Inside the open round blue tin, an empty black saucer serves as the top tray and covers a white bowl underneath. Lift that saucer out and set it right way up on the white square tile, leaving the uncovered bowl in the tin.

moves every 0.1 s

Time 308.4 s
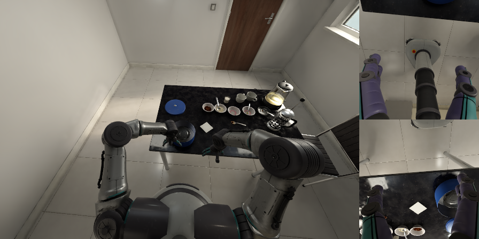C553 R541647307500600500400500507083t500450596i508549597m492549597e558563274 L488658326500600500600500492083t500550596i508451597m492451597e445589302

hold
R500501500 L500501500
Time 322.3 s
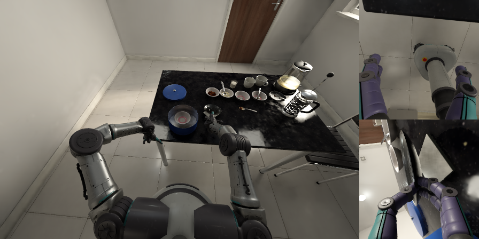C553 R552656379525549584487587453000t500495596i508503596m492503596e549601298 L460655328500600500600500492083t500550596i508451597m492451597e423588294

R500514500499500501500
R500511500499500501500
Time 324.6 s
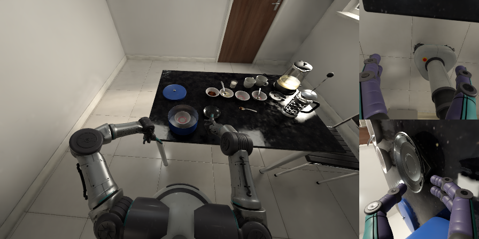C553 R550657372522560577483580443031t500478596i508520597m492520597e548595297 L460655328500600500600500492083t500550596i508451597m492451597e424588294

R494466480489500503500t500488500i500512500m500512500
R495465482489500503500t500492500m500509500
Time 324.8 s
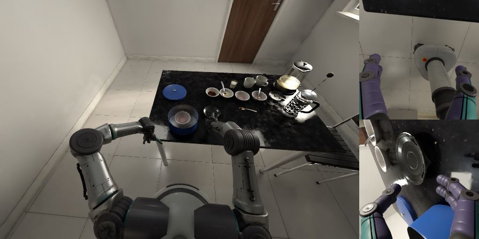C553 R549650367521566572481575436045t500471596i508528597m492527597e547586294 L460655328500600500600500492083t500550596i508451597m492451597e423588294

R496468485490500503500
R496473488491500503500
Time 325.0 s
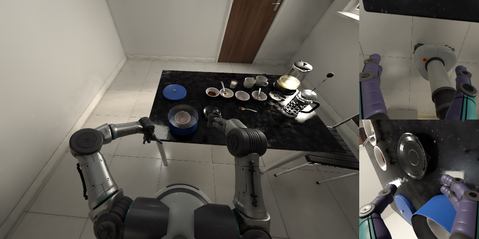C553 R548643364520572567480570431053t500467596i508532597m492532597e549580291 L460655328500600500600500492083t500550596i508451597m492451597e424588294

R497481492493500502500
R498489495496499501500
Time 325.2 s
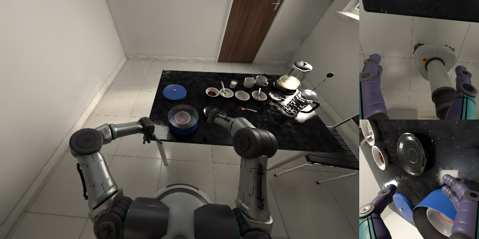C553 R547638362519576563479565427054t500467596i508532597m492532597e552577289 L460655328500600500600500492083t500550596i508451597m492451597e423588294

R499494498
hold
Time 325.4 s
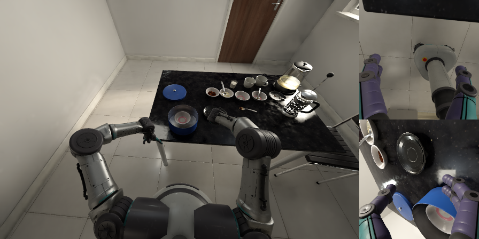C553 R547637361518576562479564426054t500467596i508532597m492532597e553577288 L460655328500600500600500492083t500550596i508451597m492451597e424588294

hold
hold
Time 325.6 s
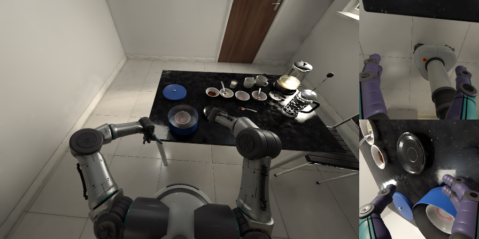C553 R547637361518576562479564426054t500467596i508532597m492532597e553577288 L460655328500600500600500492083t500550596i508451597m492451597e424588294

hold
hold
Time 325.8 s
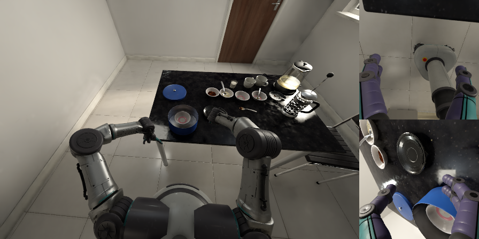C553 R547637361518576562479564426054t500467596i508532597m492532597e553577288 L460655328500600500600500492083t500550596i508451597m492451597e424588294

hold
hold
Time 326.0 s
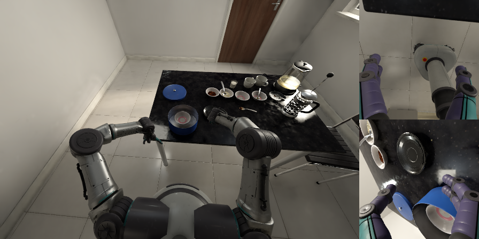C553 R547637361518576562479564426054t500467596i508532597m492532597e553577288 L460655328500600500600500492083t500550596i508451597m492451597e424588294

hold
hold
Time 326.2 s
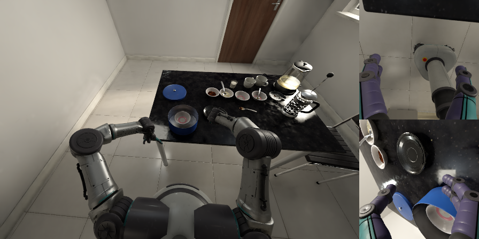C553 R547637361518576562479564426054t500467596i508532597m492532597e553577288 L460655328500600500600500492083t500550596i508451597m492451597e424588294

done
